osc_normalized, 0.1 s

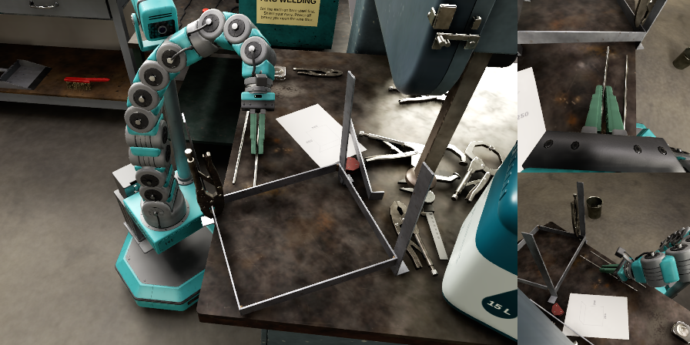R 420 143 974, 57 -48 -67, -64 -77 0, 6. Camera 963 -299 1637, -53 44 -73, 63 78 1

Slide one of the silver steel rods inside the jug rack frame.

[0.023, 0.048, 0.011, 0.000, 0.002, 0.055, 0.99]
